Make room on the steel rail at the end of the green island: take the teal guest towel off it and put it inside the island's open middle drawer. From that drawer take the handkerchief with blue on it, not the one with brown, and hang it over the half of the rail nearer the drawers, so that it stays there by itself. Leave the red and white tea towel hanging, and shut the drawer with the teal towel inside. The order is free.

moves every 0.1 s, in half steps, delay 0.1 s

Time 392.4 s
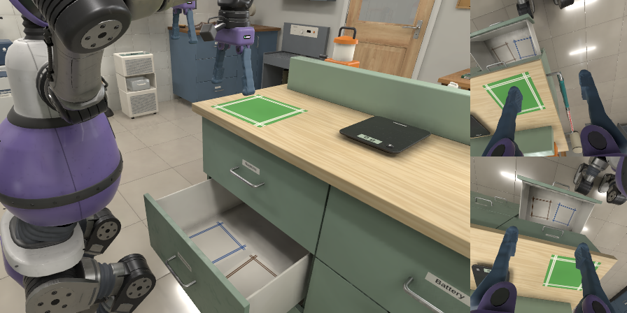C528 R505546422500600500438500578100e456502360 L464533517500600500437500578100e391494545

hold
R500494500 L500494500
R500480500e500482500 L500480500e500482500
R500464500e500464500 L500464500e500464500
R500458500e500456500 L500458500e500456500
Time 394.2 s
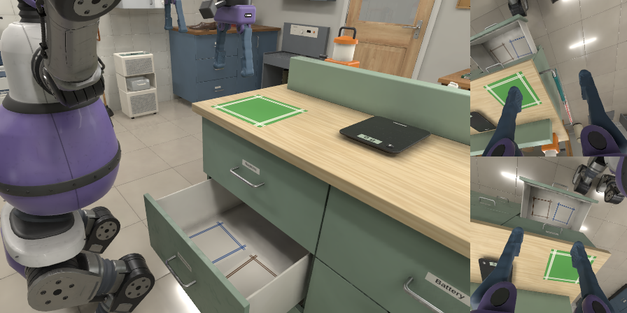C528 R505536422500600500438500578085e456492360 L456527526505600502444501583100e378482559

R500500500 L438524570505518488500e416516567
R500500500500500500488 L438524570505518490500e414522561
R500500500 L438524570505518490500e412530557
L438522570507518488500e411536553
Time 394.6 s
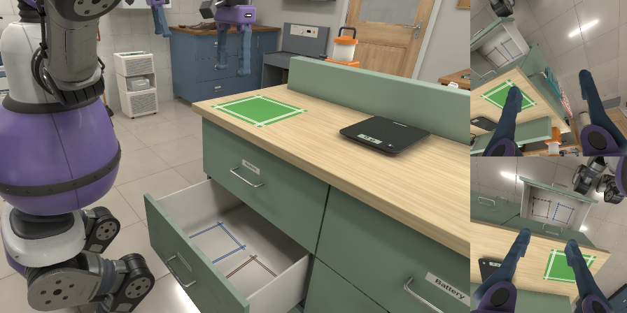C528 R505536422500600500438500578062e456492360 L442532542516599505456503590100e359485575

L436524570507518488500e407542548
L436524570507518490500e407548543
L438522568505518490500e410556535
L442522565505516490500e414558527
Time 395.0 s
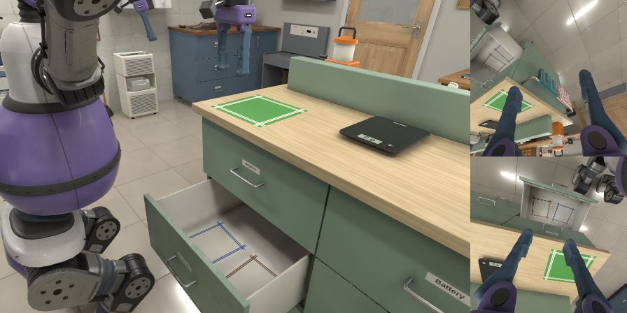C528 R505536422500600500438500578055e456492360 L428537557525596506469502595100e338495586

L453518551504512492500
L468512536504508494500
L485506519502504498500
L496502506
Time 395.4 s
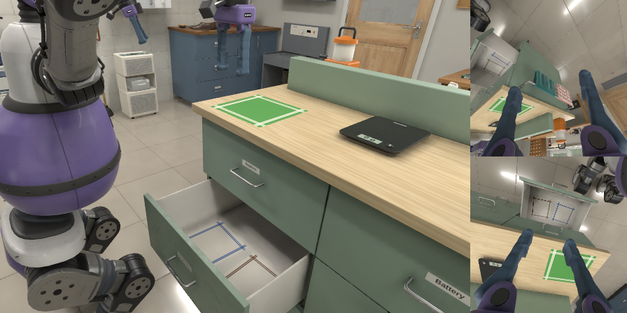C528 R505535422500600500438500578055e456492360 L416542571534594506481500598100e322506590

hold
hold
hold
R502500498
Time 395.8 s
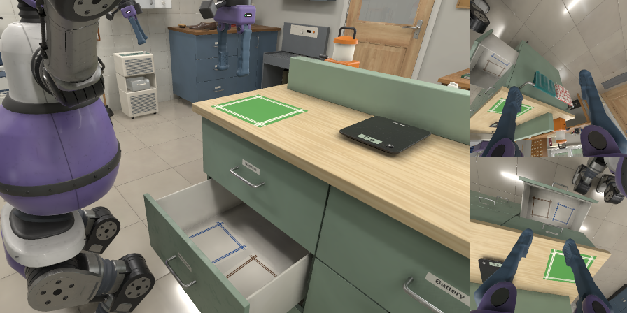C528 R505536422500600500438500578055e456492360 L415542571534594506481500598100e322507590

R502502494504500500500
R504504492506498500500
R507508488508498502500e497514486
R509510487510498503500e495516484
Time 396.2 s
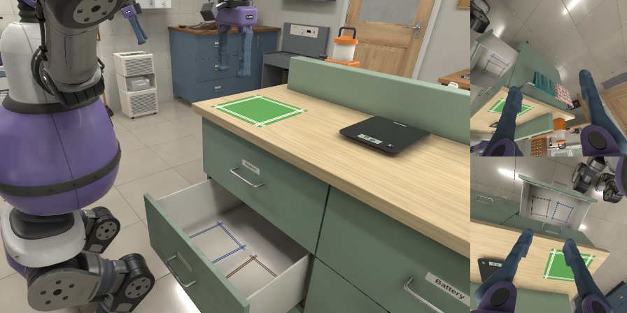C528 R506536421500600503437497578055e457494358 L416542571534594506481500598100e322507590

R511512485514496503500e495526478
R511516485516494503500e497532476
R513520485518494503500e500538474
R515524487520492501500e502544474
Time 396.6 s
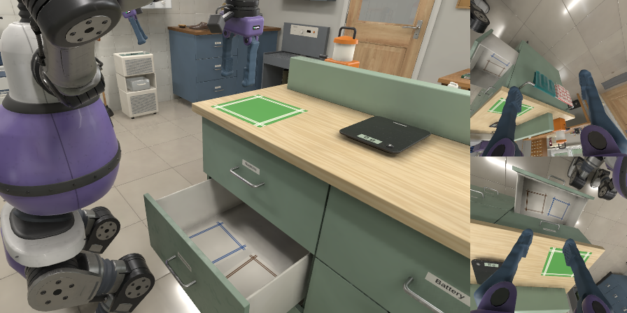C528 R508539418497599514435487575055e456500354 L416542571534594506481500598100e322507590

R515528489520490501500
R516532495522488503500
R516534501524486503500
R517538509524484501500e515560485
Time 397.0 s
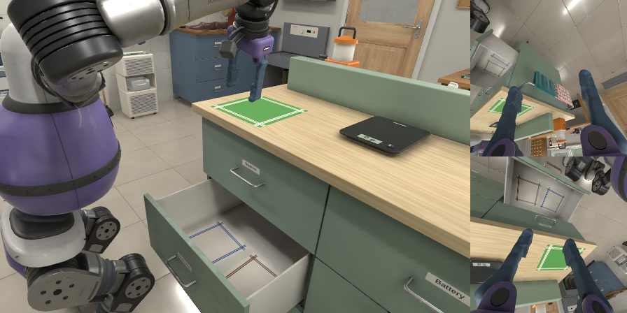C528 R512546416493595530429474566055e457510348 L416542571534594506481500598100e322507590

R517540517526480500500e521566489
R516542529526476498500e526566496
R516540539526476498500e530564502
R515538549524474495500e535560510
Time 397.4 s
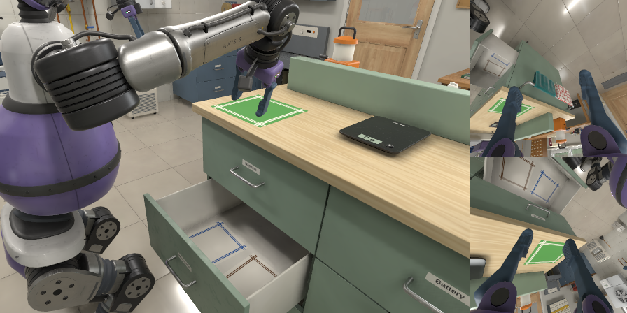C528 R515555421487587547420463547055e461524346 L416542571534594506481500598100e322507590

R514536561524470493500e541554518
R514536575520470493500e554552529
R518538593514478497500
R522540607502490504500e578546567
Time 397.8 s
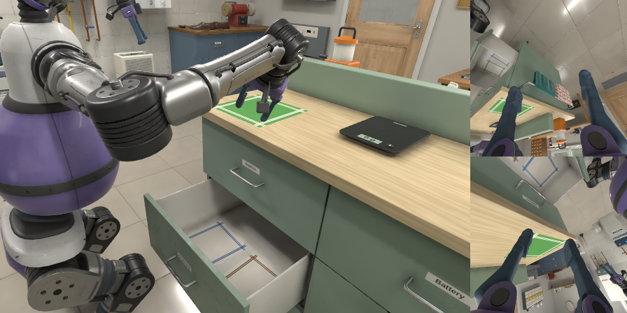C528 R519563436479579558411460522055e471537350 L415542571534594506481500598100e322507590

R523542612490504507500e577536579
R521536613483512509500e571524586
R515530615482516507500
R509524619480516505500
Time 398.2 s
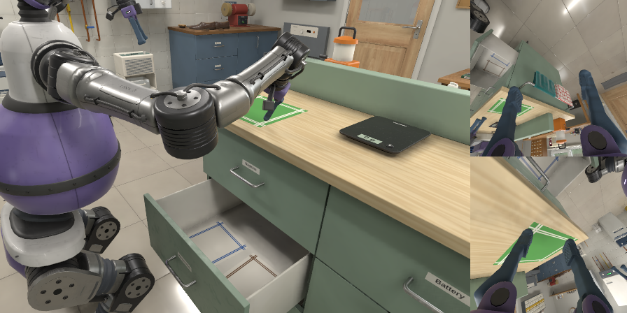C528 R523571461475582552414457527055e487545368 L416542571534594506481500598100e322506590

R503520620480518501500
R497514622482518497500e542496607
R491510620482518493500e532486604
R485502617483518491500
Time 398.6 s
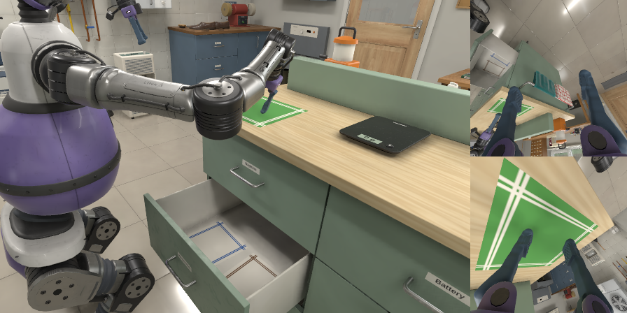C528 R524575484479588543418461541055e499547392 L416542571534594506481500598100e322507590

R479498615485518489500
R475494609487518485500
R472490604489518483500
R468486598493518482500
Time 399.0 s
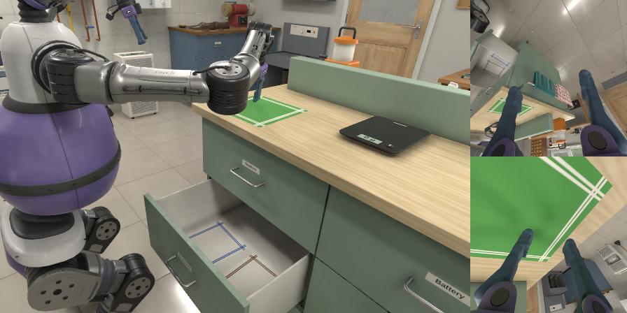C528 R518574512494594533422475557055e503543416 L416542571534594506481500598100e322506590

R466484592495518482500e487468583
R465482584497516480500
R465480578499514480500
R464480570501514482500
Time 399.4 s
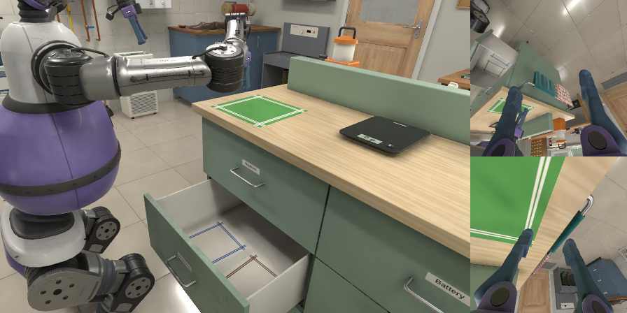C528 R512571530509595529426487566055e500537436 L416542571534594506481500598100e322506590

R466480564501514482500
R467482556503512482500
R469482550505510484500
R471484542505508488500e478480539 L500500500
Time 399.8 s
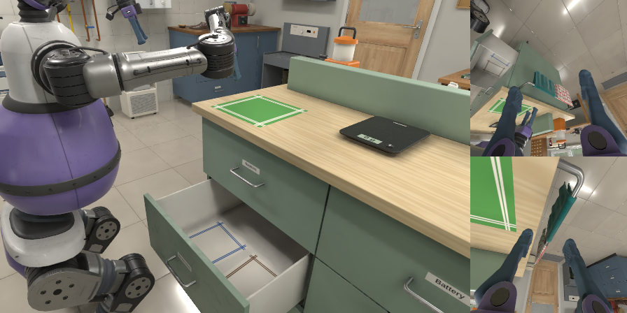C528 R503567546527592528433497574055e494532451 L416542571534594506481500598100e322506590

R476486535505506490500
R480486529505506490500
R483492521502504492500
R489494515502502496500
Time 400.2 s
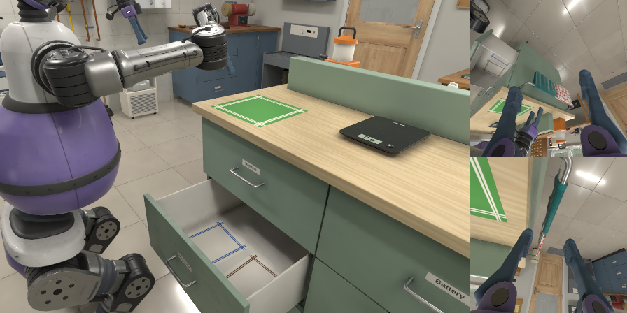C528 R498564553535589529437500577055e490529458 L416542571534594506481500598100e322506590

R496496508502502498500
R498498502
hold
hold
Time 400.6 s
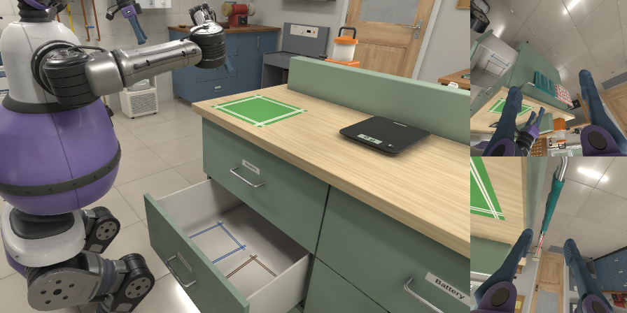C528 R497563554537588529437500578055e488528460 L416542571534594506481500598100e322507590

R502504502500500500497
R511526509498500502500
R523550517498500504494
R532570526498500504500
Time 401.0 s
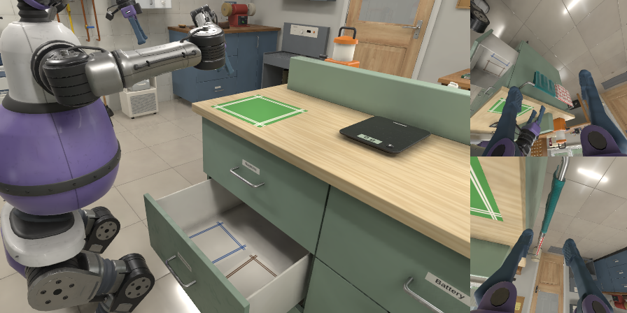C528 R498565555536589529437500578054e488530461 L415542571534594506481500598100e322507590

R538580528498500504497
R536584528496500504500
R536582526496500504496e474534534
R527572522e478528527
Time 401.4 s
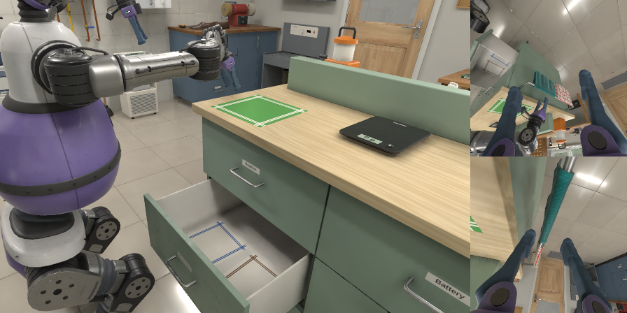C528 R507584562533591526438500578043e485538467 L416542571534594506481500598100e322506590

R519560515500500500496
R513556511
R511554509500500500496
R508554508
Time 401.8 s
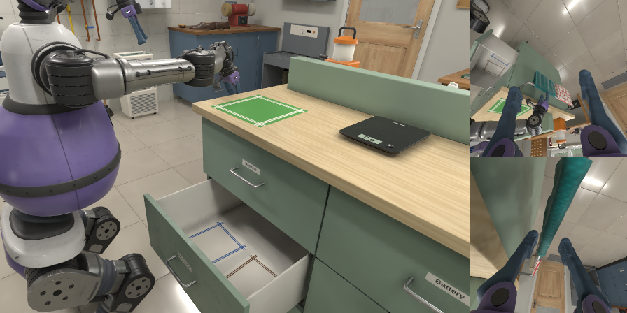C528 R511598565532591525438500578035e481545472 L416542571534594506481500598100e322507590

R508546506
R504528502
hold
R500500500
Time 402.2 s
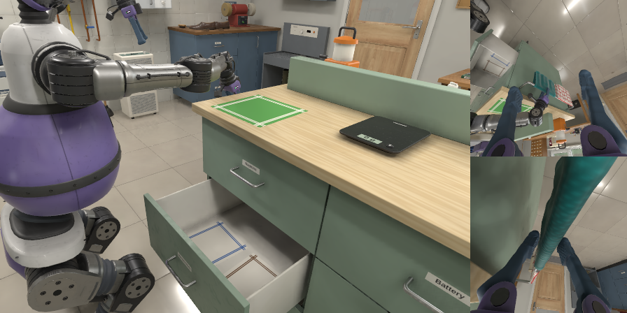C528 R512606566532591525437500578034e478550474 L416542571534594506481500598100e322507590

R500500500500500500482
R500500500
hold
hold
R502496498500500500492
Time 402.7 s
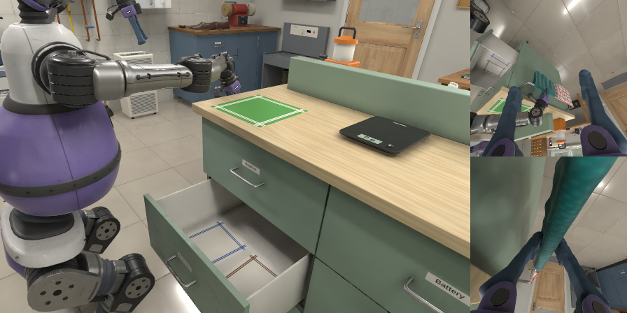C528 R512606566532591525437500578020e478550474 L416542571534594506481500598100e322507590

R502490500
R502480500500500500490
R502470500
R502462500
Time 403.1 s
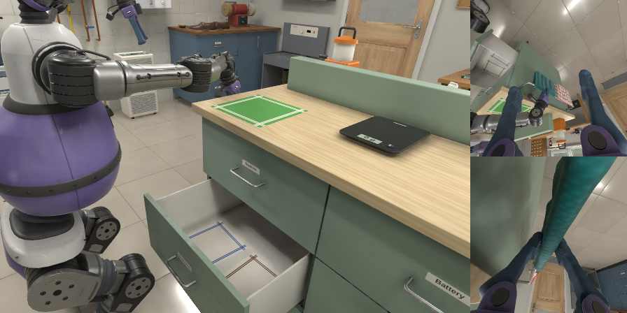C528 R512606566531592524437500578020e478550474 L416542572533594506481500598100e322507590

hold
R500486498502500500491
R500488500500500500495
R498464498
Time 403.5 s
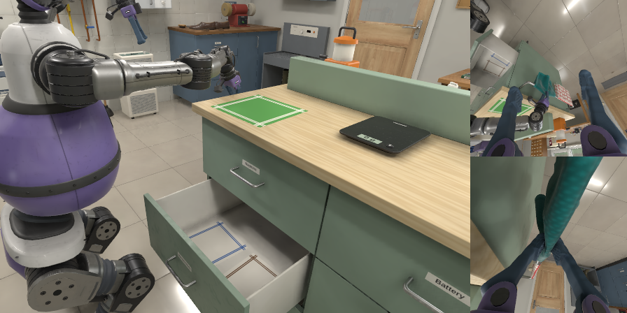C528 R512600566532591526437500578008e479548474 L415542571534594506481500598100e322507590

R492442498498500502500
R486428495e504458500
R482418495498500504500e502450494
R482410493498500504490
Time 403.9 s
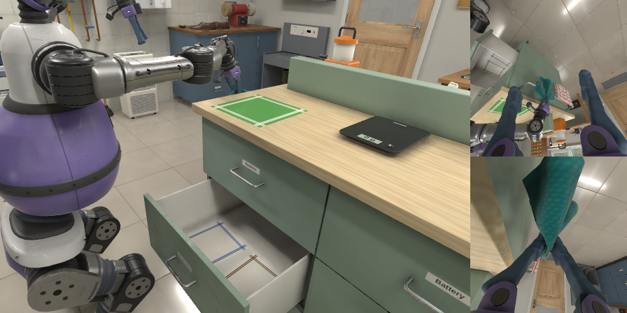C528 R511589566531592525437500578005e479542473 L416542571534594506481500598100e322507590

R480410493496500504500
R477410491496500504500
R467416484498500504500
R458424473498502504500
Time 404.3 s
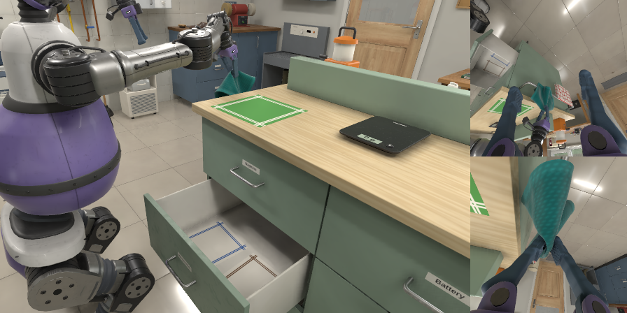C528 R506569564528593523437500578004e479531473 L416542571534594506481500598100e322507590

R444438461496502504500e518464471
R431456448496504506500e526472460
R422478439496504506500e531486458
R418496435496506506500
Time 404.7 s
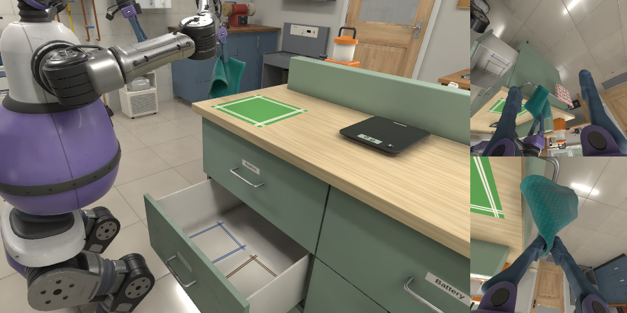C528 R494555556526594521439500579004e483524467 L415542571534594506481500598100e322507590

R418502433496506506500
R418504433494506506500
R416504435494506506500e512484473
R416506435496504506500e508470472
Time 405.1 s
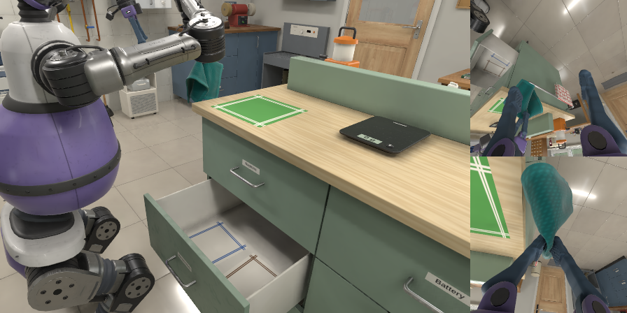C528 R476554541524595518442500581004e488524459 L416542571534594506481500598100e322507590

R418504435496504506500e504462474
R422504437496506506500e499462480
R433504448496506506500e499478488
R452504461e500492494
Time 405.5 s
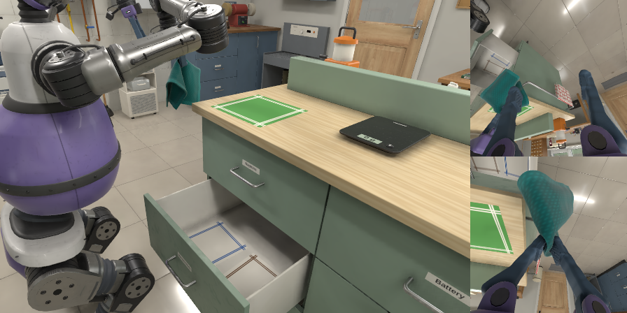C528 R458555527522596515444500583004e489516453 L416542571534594506481500598100e322507590

R475502480498502504500
hold
R498502500
hold
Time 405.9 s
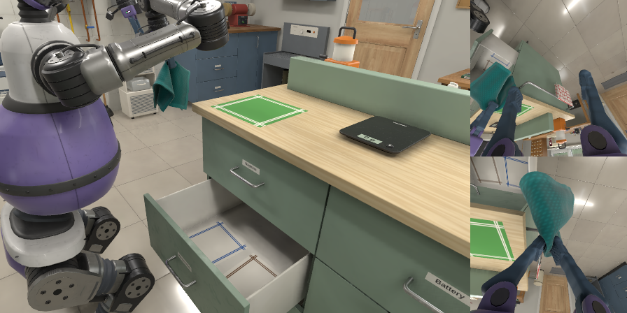C528 R452555522520597513445500584004e489515453 L416542571534594506481500598100e322507590

hold
hold
hold
hold
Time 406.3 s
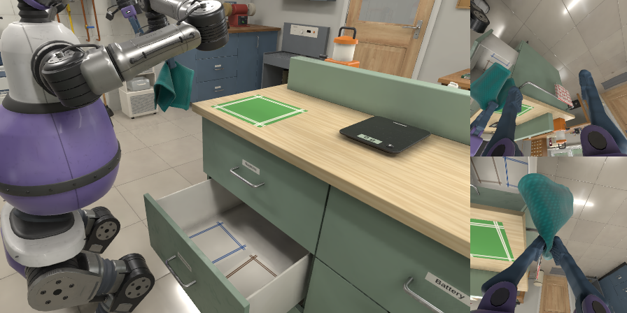C528 R451556522520597513445500584004e489515453 L416542571534594506481500598100e322507590

hold
hold
R486506469500504502500
R474514436498506504500
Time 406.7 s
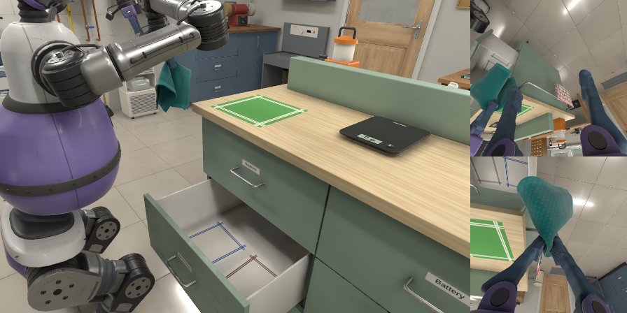C528 R451556522520597513445500584004e489515453 L416542571534594506481500598100e322507590

R479520413496506506500
R496526402496506506500
R520530399496506506500
R538532402496506506500
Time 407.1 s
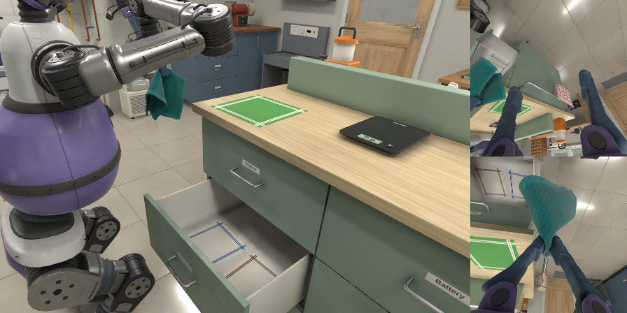C528 R448560505518598511449499586004e494518443 L415542571534594506481500598100e322507590

R552532407496506504500
R557532411496504502500e521532383
R561532412498502502500e510534372
R563532414498502502500e498536372
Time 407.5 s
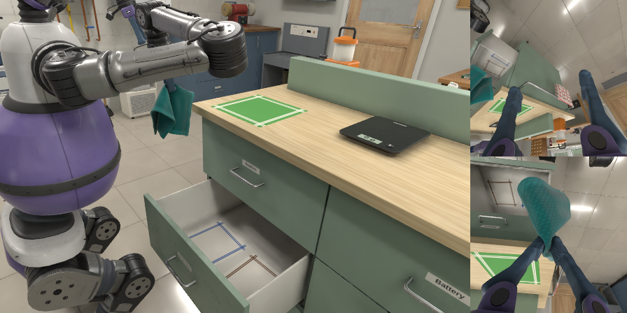C528 R457566487515598509452499588004e501525419 L416542571534594506481500598100e322507590

R563532416498504502500e486536371
R563532416498504502500
R563532416498504502500
R563530416498504502500
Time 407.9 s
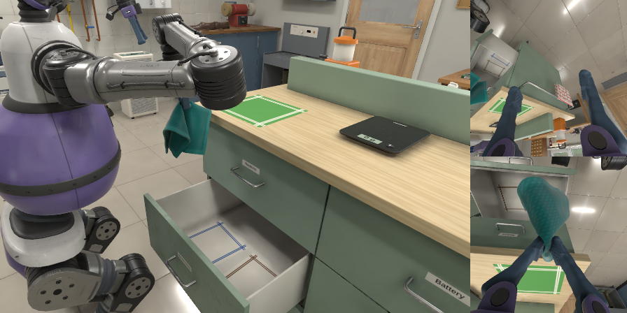C528 R472574465513599508453499589004e498533389 L416542571534594506481500598100e322507590

R563530416
R563530416498502502500
R565532416498504502500
R565532418498504502500
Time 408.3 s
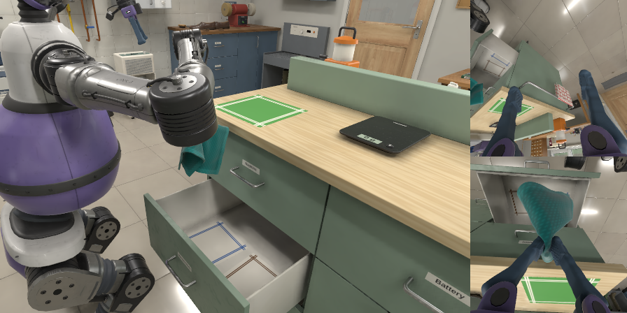C528 R486581447511599507455499589004e485539364 L416542571534594506481500598100e322507590

R563534418
R561536418498502500500
R561542422498504500500
R561550426e460504470
